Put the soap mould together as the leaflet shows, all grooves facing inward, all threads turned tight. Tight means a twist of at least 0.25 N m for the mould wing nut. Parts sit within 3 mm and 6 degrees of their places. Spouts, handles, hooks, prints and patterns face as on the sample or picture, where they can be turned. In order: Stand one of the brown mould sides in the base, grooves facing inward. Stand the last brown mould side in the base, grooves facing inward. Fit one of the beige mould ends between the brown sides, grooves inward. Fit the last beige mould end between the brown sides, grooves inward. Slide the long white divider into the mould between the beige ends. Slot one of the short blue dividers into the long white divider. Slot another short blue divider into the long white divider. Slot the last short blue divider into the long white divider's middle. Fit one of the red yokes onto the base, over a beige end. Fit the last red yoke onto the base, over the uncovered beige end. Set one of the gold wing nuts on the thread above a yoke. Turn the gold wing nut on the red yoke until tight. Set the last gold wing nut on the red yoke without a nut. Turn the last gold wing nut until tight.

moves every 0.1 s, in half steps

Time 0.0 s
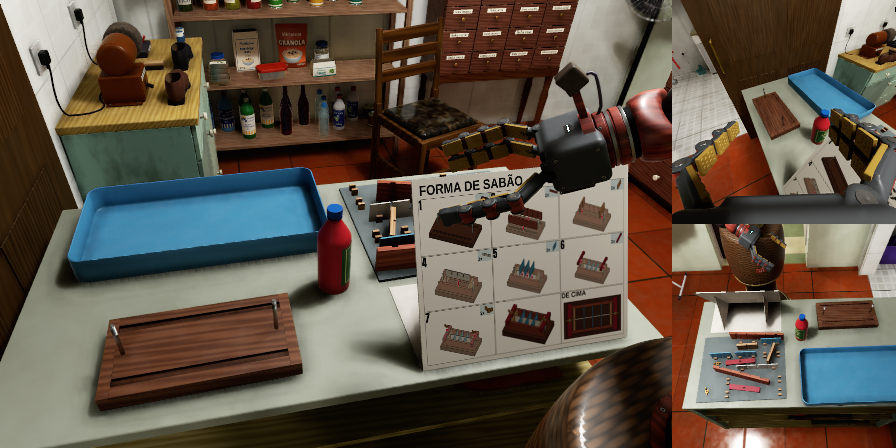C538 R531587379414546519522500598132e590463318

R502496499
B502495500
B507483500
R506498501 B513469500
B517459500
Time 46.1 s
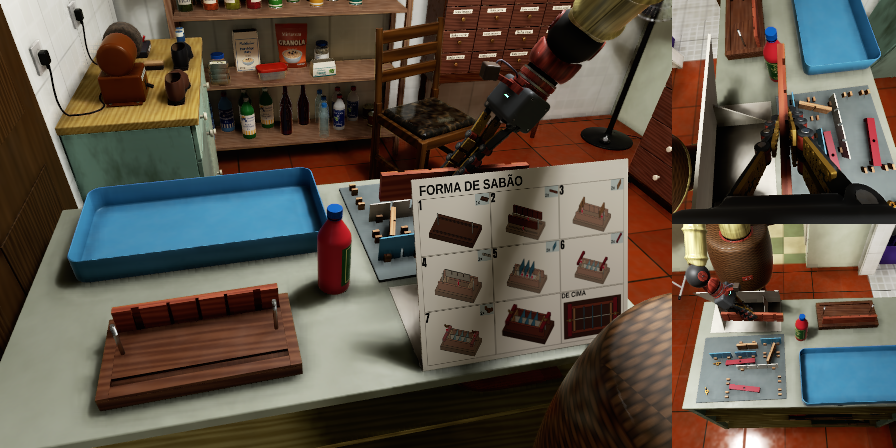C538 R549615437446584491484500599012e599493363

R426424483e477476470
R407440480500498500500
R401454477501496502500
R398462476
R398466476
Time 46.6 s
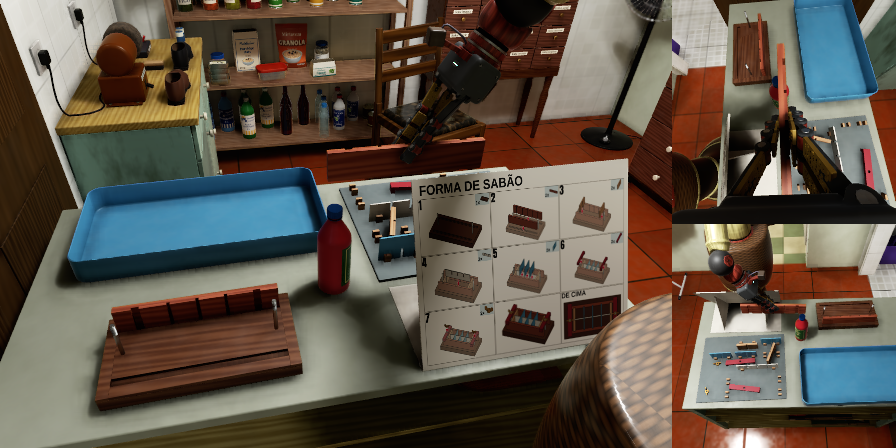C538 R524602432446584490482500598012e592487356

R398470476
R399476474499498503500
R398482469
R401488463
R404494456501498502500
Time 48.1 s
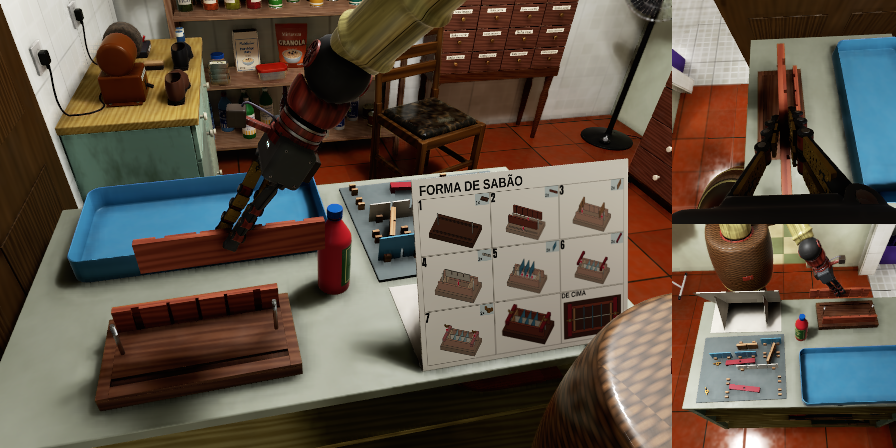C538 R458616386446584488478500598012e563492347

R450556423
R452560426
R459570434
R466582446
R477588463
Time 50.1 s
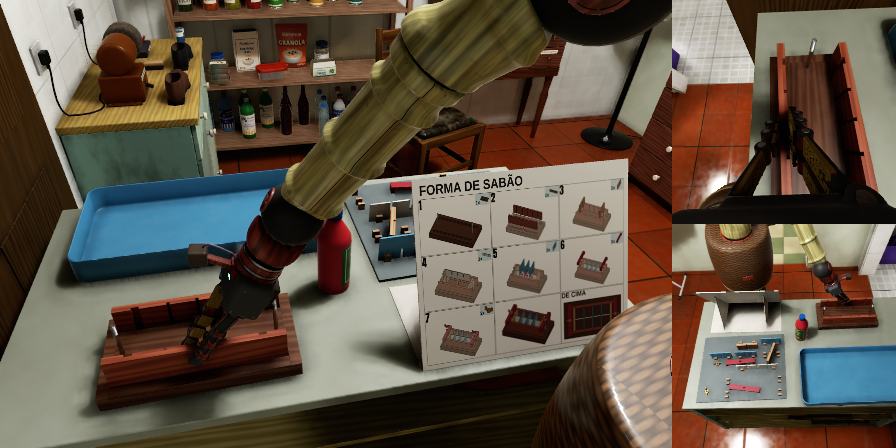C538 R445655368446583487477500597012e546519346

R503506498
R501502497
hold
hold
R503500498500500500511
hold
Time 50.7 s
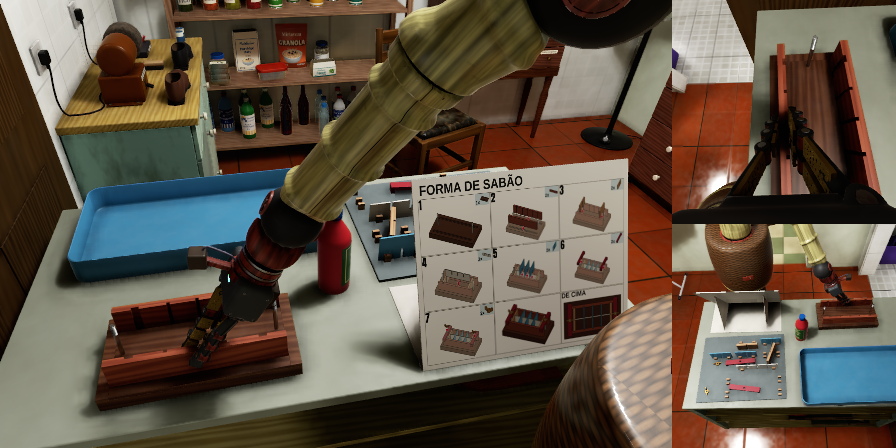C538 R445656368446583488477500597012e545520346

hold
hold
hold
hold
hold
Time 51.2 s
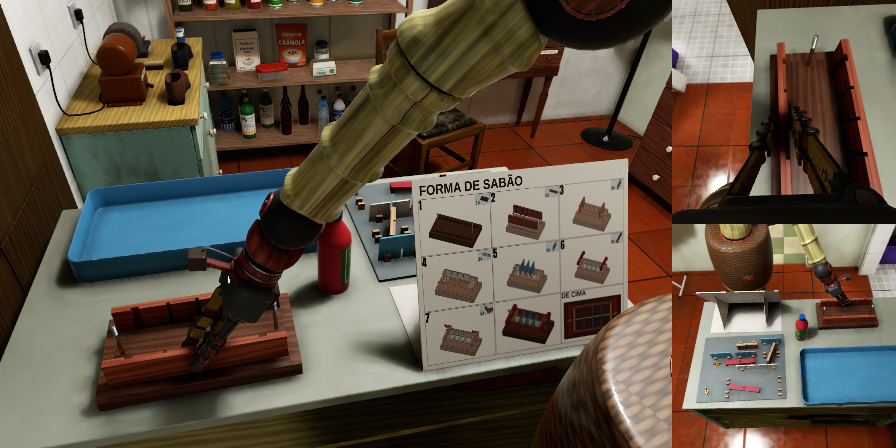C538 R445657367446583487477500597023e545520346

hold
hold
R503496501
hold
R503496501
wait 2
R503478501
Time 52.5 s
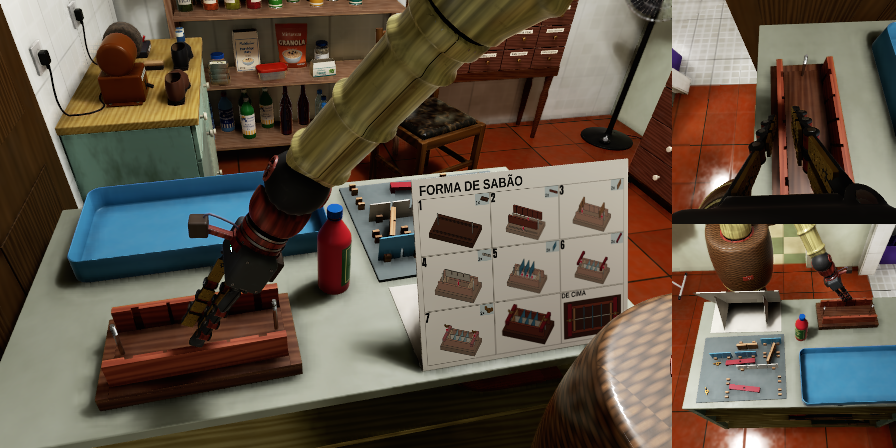C538 R448642370446583488477499597023e551509345

R560426559501498490500
R566434565501498487500
R568444568503500486500
R571448569503500486500e525460522
R574448569501500487500e529470520
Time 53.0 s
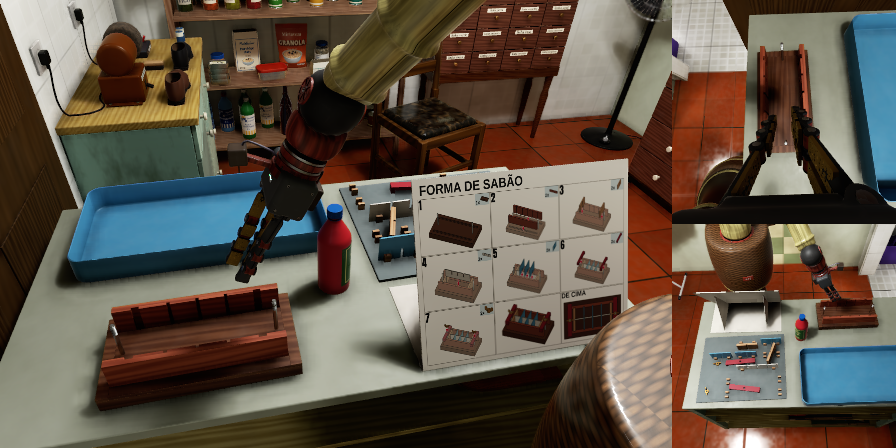C538 R464626387454588490477499597023e560494349

R575448571503498486500
R575452571503498486500
R576456573503500486500
R578462572503500486500
R582468571503500486500
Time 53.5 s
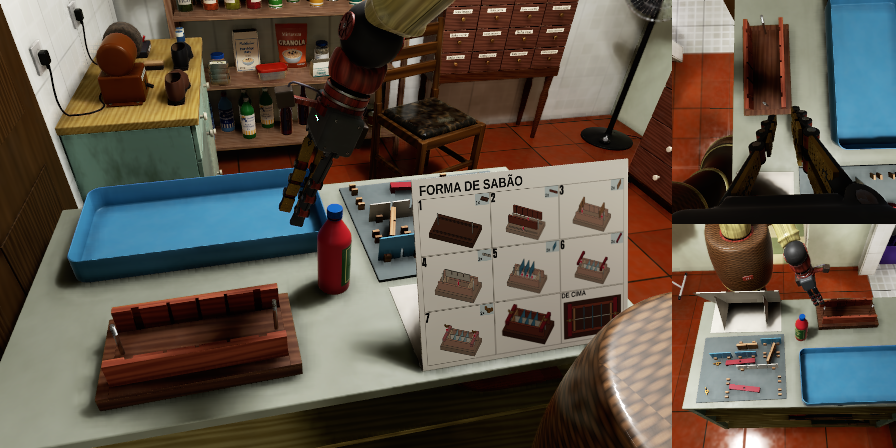C538 R483614406464593492476499597023e568487353

R586478569503500486500
R590486569503500486500
R592500565503498486500
R594510564503498486500
R595522558503500486500e512516535
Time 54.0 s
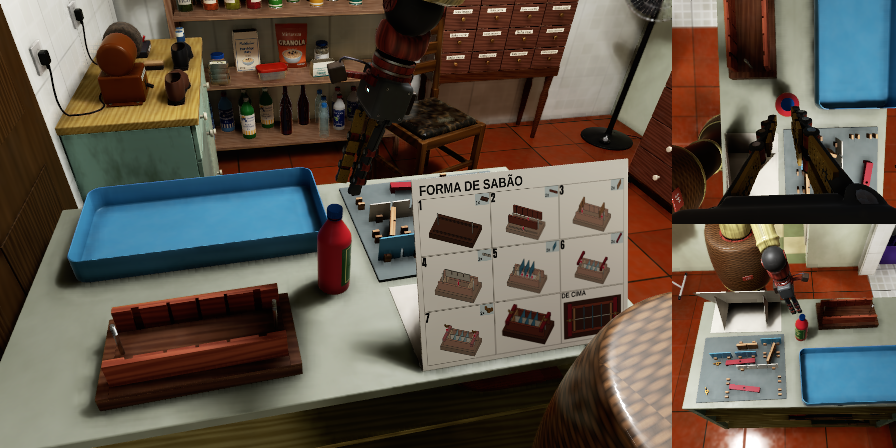C538 R506612424474596494475500597023e574485360

R595530554503500486500e512520535
R594540550503500486500
R591544547505500485500
R591550544505500485500
R590552543503498486500
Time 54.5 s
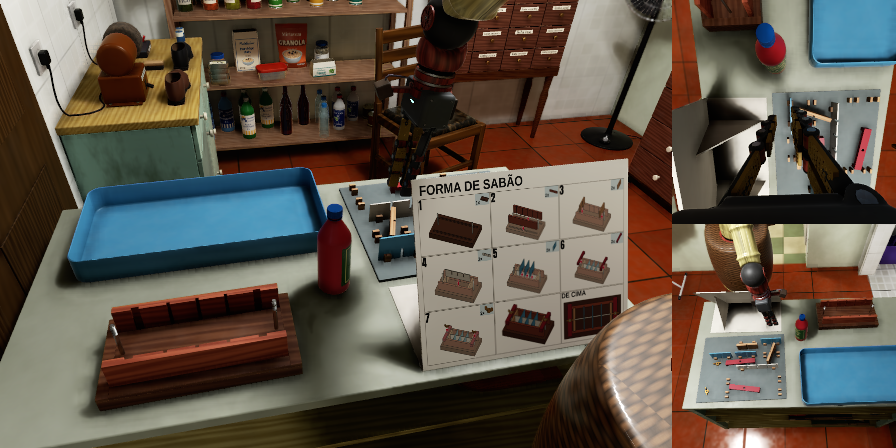C538 R529623438485599496475500597023e578489368

R592552542504498488500
R591552544504500488500
R590554543504500488500
R588556542504500488500
R581558539504500488500
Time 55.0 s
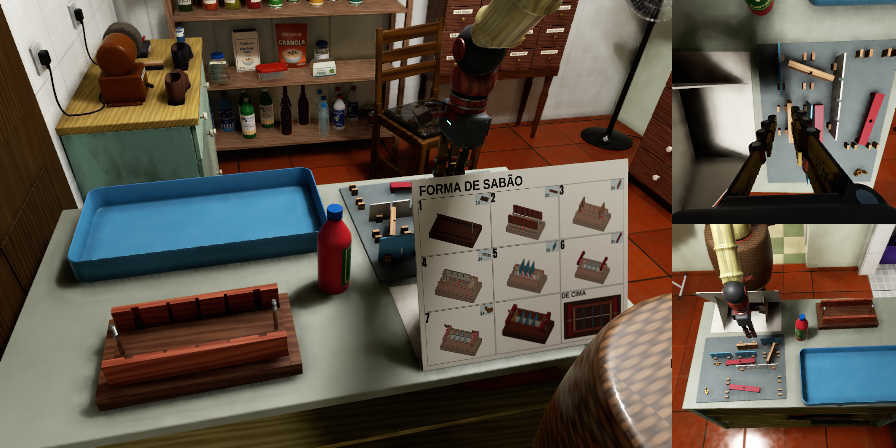C538 R552638449495600499474500597023e582497379

R571554534
R551548522
R532536513
R514520503
hold
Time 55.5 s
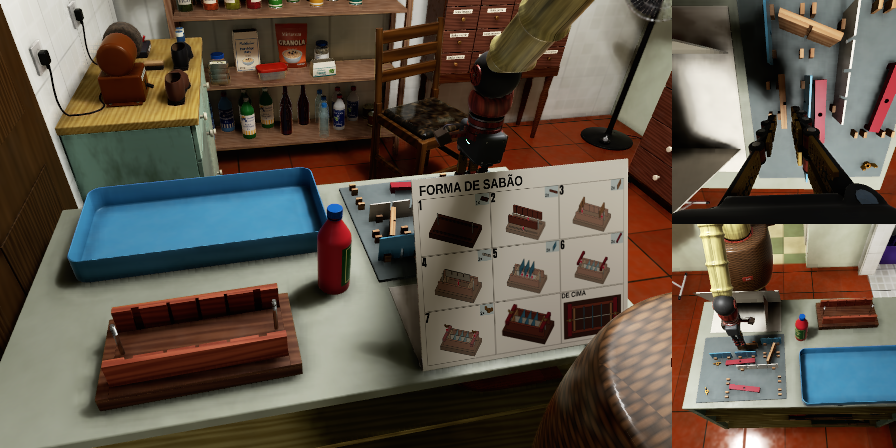C538 R563649456498600499475500597023e585504386

R501498497
hold
hold
hold
R501498497
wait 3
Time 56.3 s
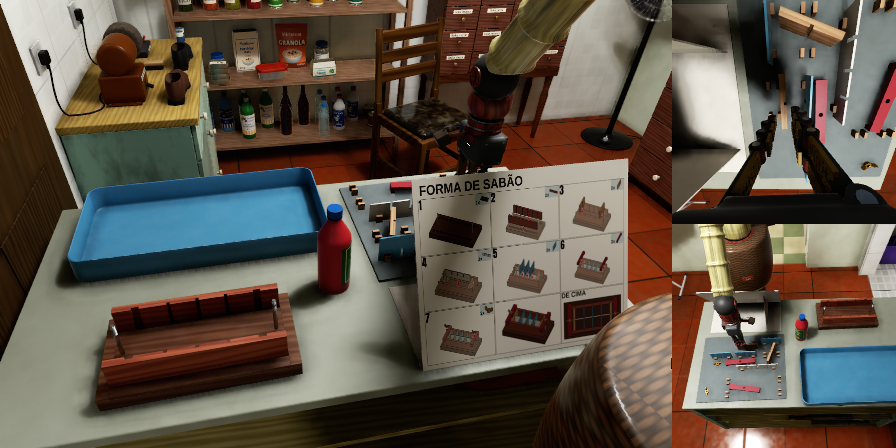C538 R563649455499600500474500597023e585504386

R500514500
R500530500
R502542499
R501542502
R502536499
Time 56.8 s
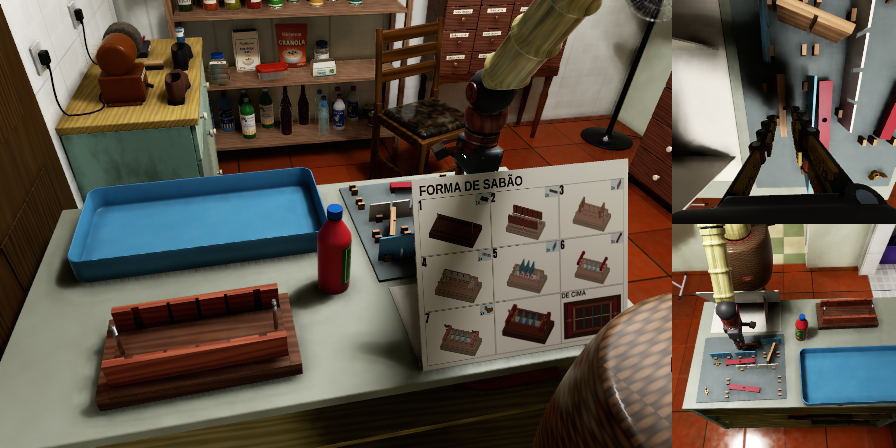C538 R563657456499600500474500597023e584510389

R501526497
R501510497502500499500
hold
hold
R500496500500500500477
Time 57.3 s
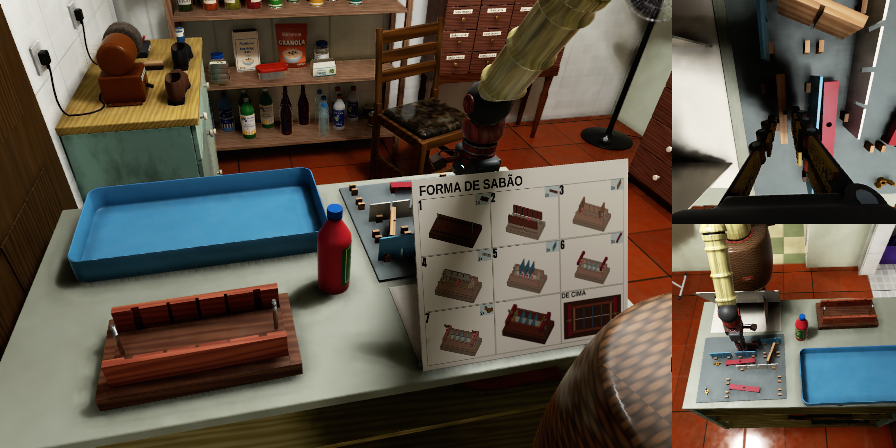C538 R563661456499600500474500597023e584512390

Re502514496
hold
hold
hold
hold
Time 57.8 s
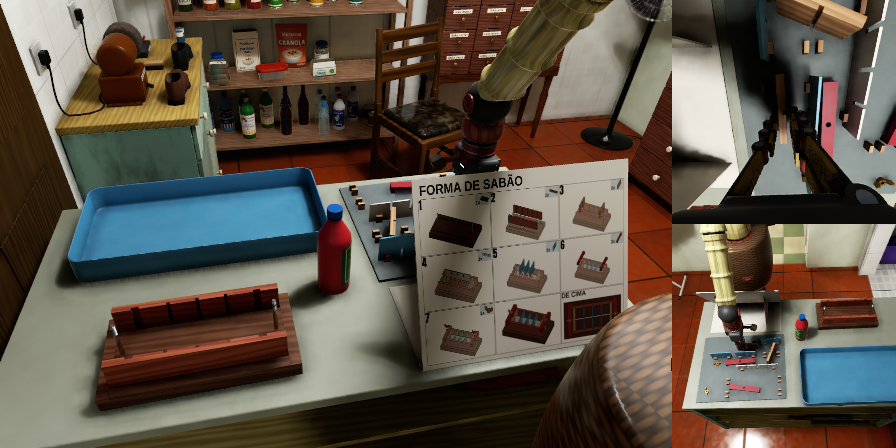C538 R563661456499600500474500597014e584513390

hold
hold
hold
hold
hold
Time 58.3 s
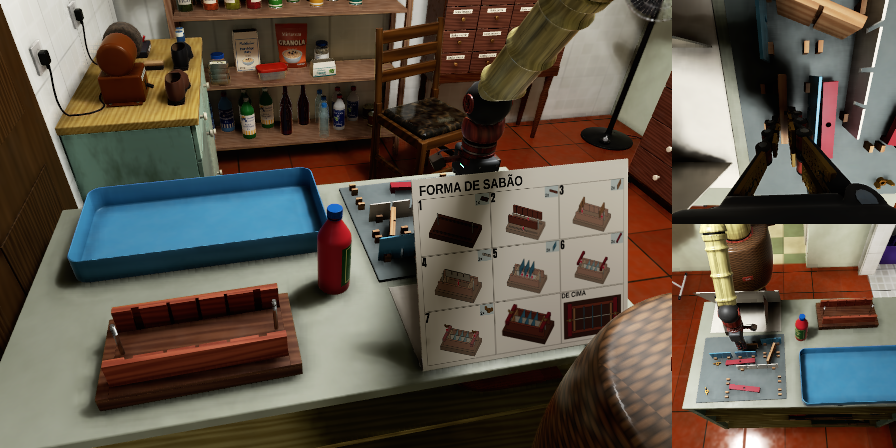C538 R563661456499600500474500597010e584513390

hold
hold
hold
R502484499
R502468499
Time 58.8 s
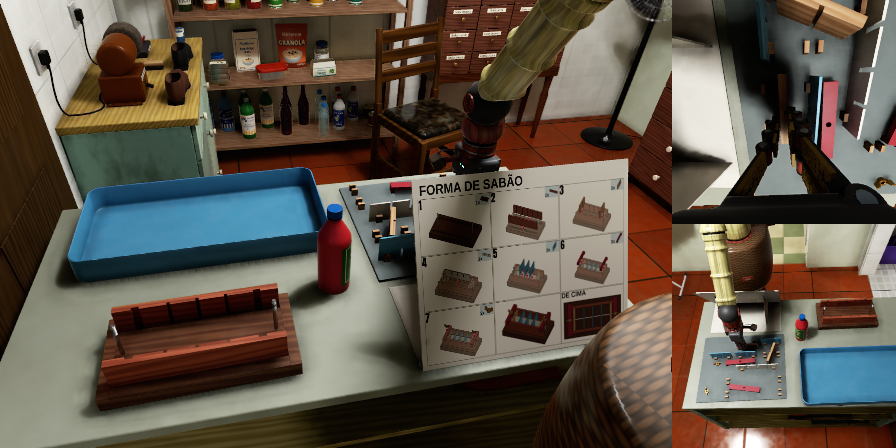C538 R563661456499600500474500597010e584512390

R502448499
R502438496
R501440497
R501452497
R500472500
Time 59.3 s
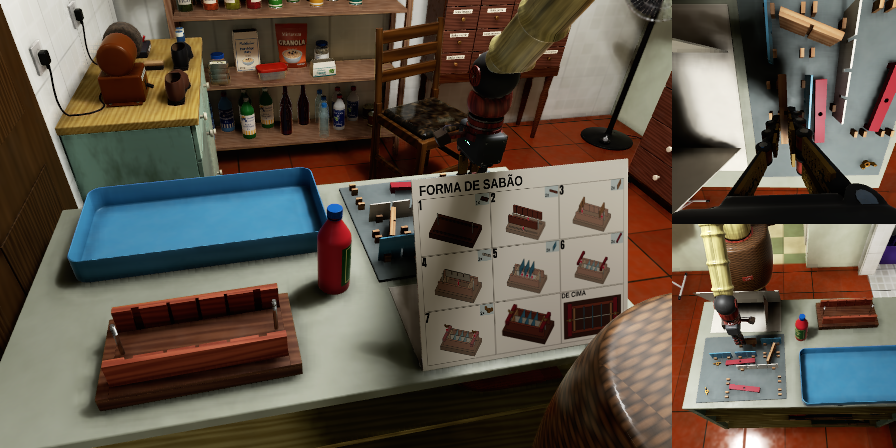C538 R563647455499600500474500597010e585503385

R500488500
hold
hold
R496476493
R487454487501496502500
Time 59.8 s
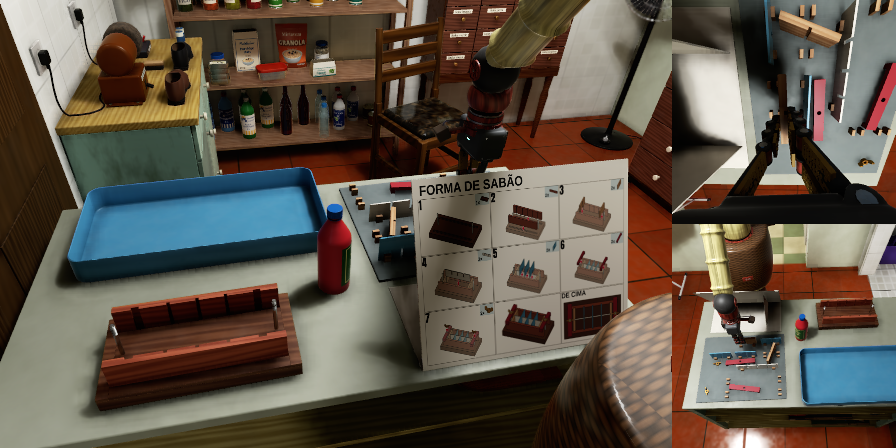C538 R563645455499600500474500597010e585502384

R465434475501488502500
R445428461500480500500
R429426455499472498500
R424430451497464499500
R421436448498462501500
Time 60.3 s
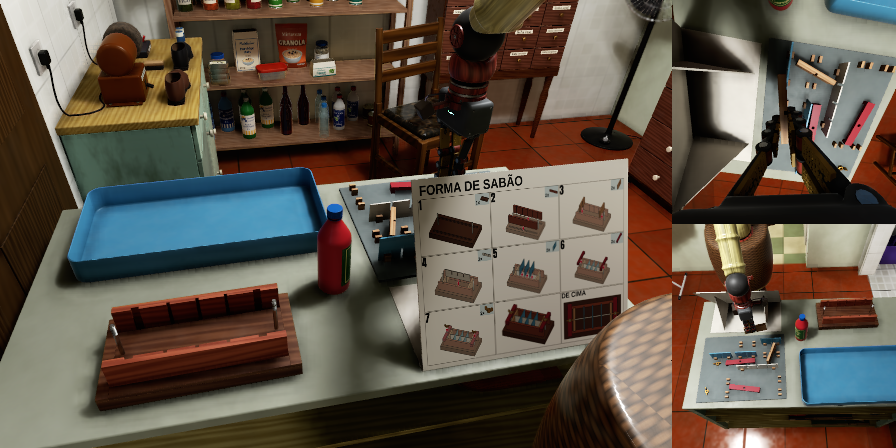C538 R548628445499600501455499589010e581491372

R419440446498462501500
R419440446498462501500
R418440448499460503500
R418442448499460503500
R418444445498462501500
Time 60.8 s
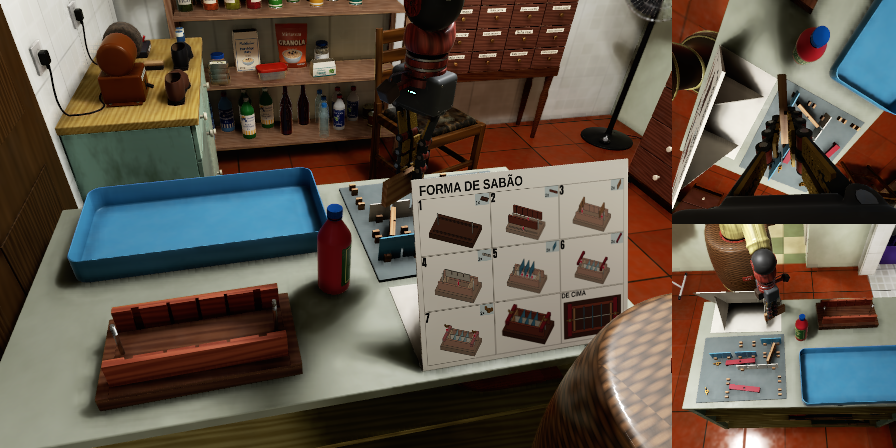C538 R527613431499600501427499569010e576482360

R416448444498462501500
R413454444498462501500
R411468440498460501500
R409478441499460503500
R408496439499462503500
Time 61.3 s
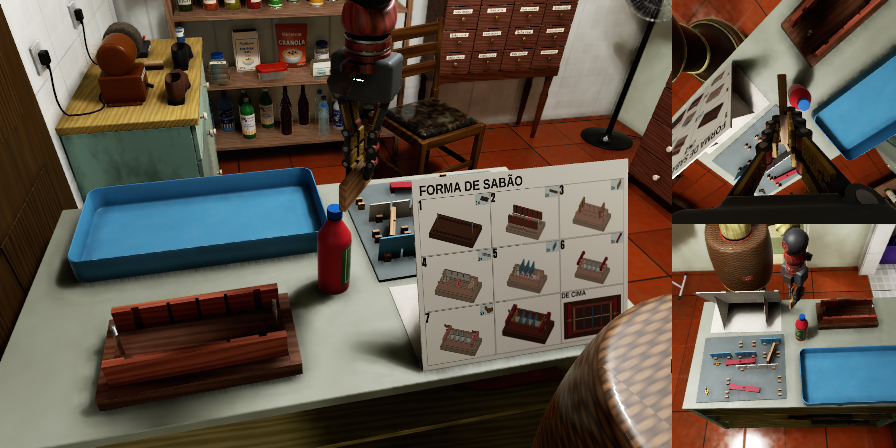C538 R503603415499600500408499539010e569479353

R409512441499462503500
R413532444498462501500
R418548445498462501500
R423562449499462503500
R430570452499462503500
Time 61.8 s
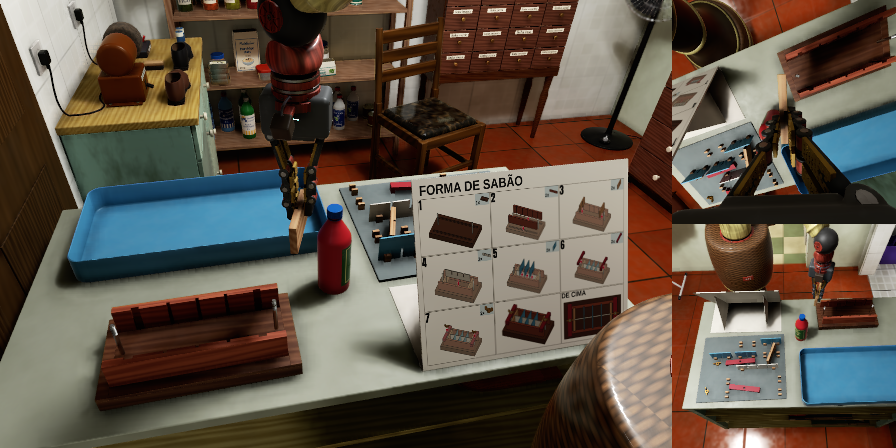C538 R481613401499600500400499506010e554486351

R436576458499462503500
R440580460499464503500
R451584467500472504500
R464582473500480504500
R481566484499490503500
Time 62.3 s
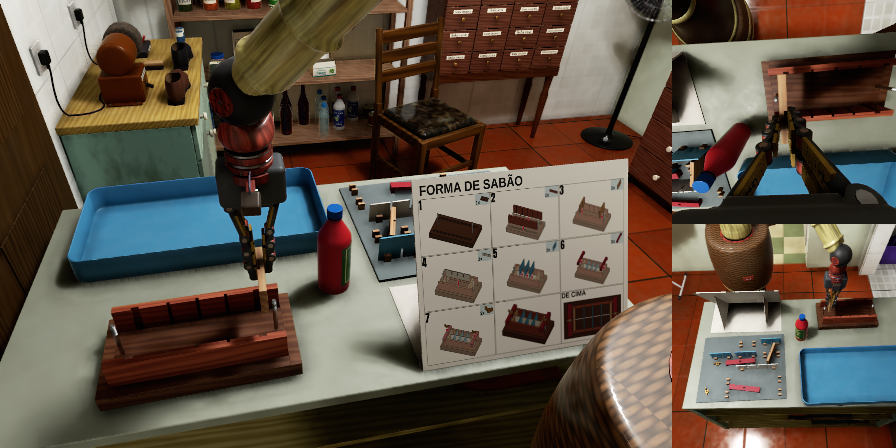C538 R466634391498600499402498478010e540500352

R494548494
R500524500501498502500
hold
hold
hold
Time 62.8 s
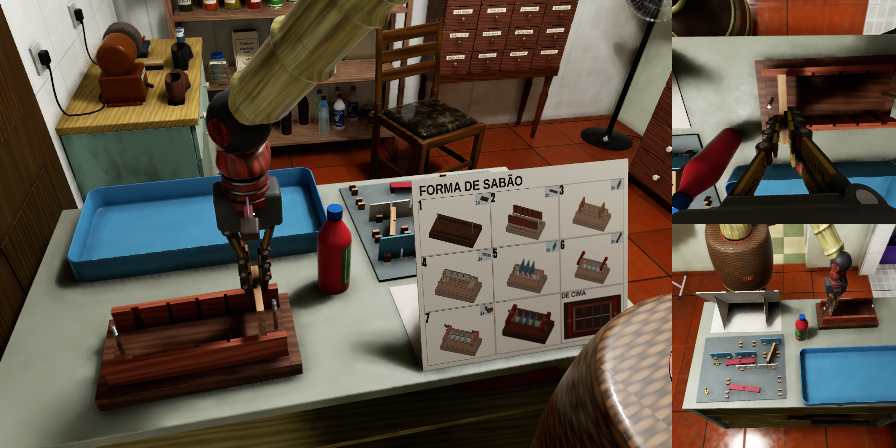C538 R464641390498600500403498476010e537504353

hold
hold
R503496501
hold
R504494500
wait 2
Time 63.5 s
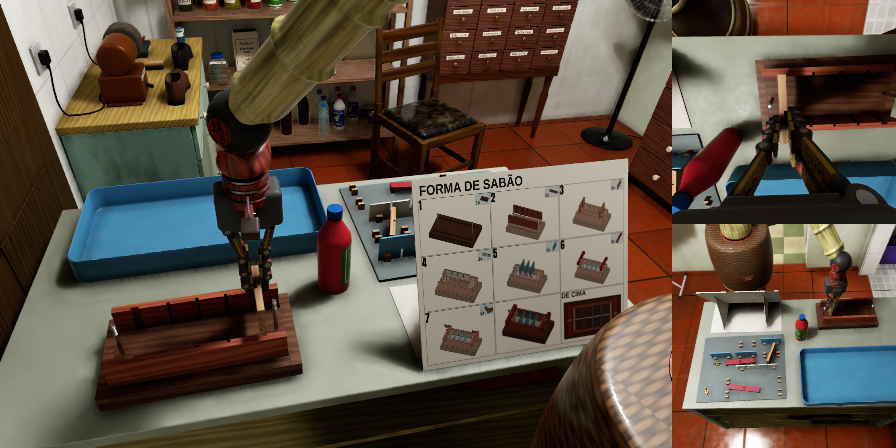C538 R465641390498600500403498476010e537504353

hold
R500504500
R500512500
R500516500
R500512500
hold
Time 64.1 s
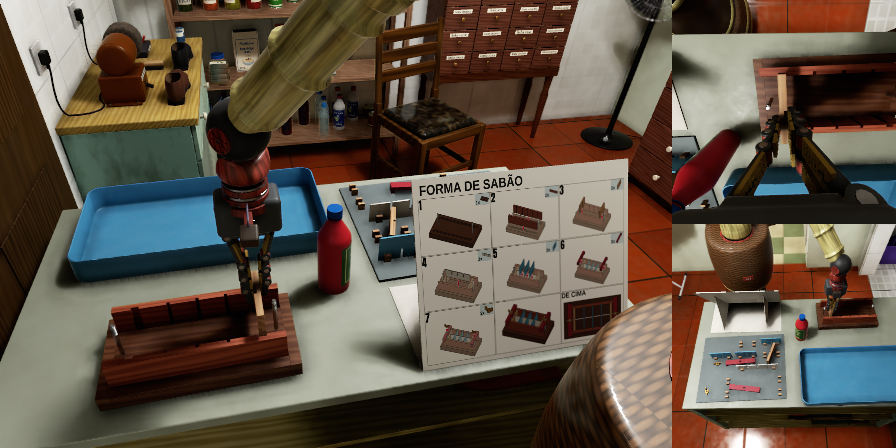C538 R464645391498600499403498476010e536506354

hold
hold
hold
R502508499
R502520499500502500500
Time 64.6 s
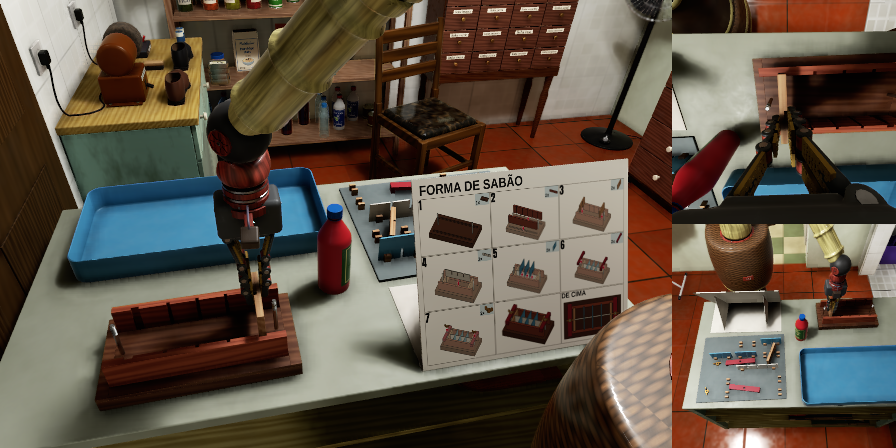C538 R464646391498600500403498476010e535507354

R503530501
R503530501
R503528498
R503522498501500502500
R502516499
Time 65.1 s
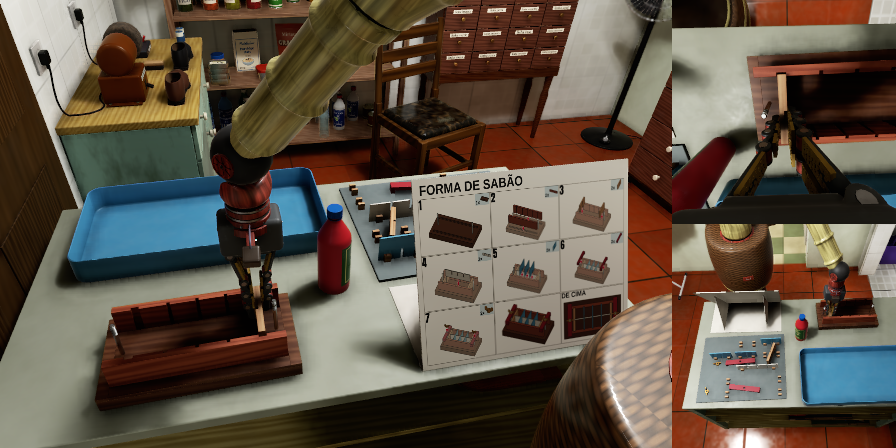C538 R464654391498600500403498477010e533512356

R502512499
hold
R502500499
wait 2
R502500499500500500512
hold
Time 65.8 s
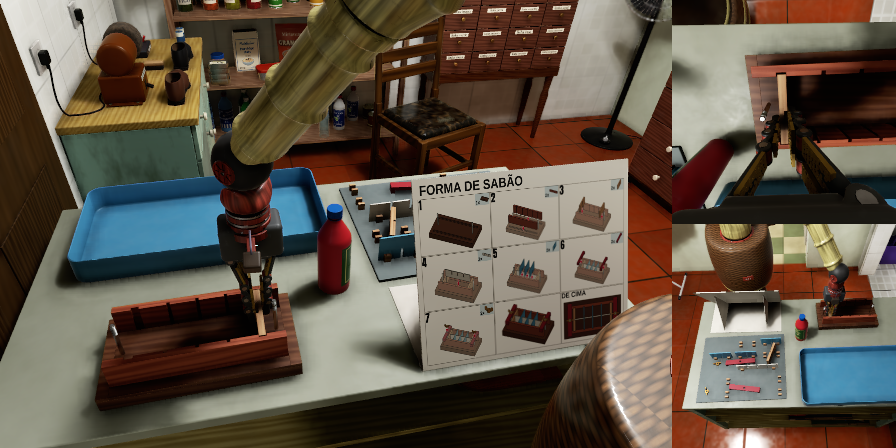C538 R464656391498600500403498476010e532513356

hold
hold
hold
hold
hold
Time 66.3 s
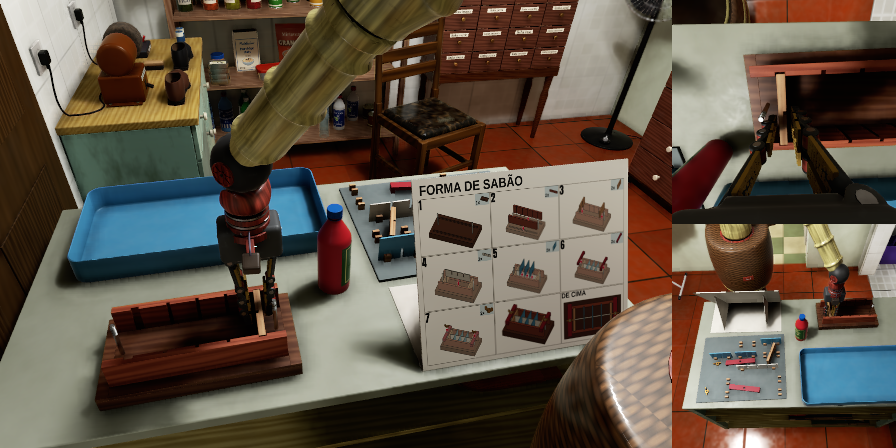C538 R464656391498600500403498476022e532513356

R506494499
hold
hold
hold
R502478499
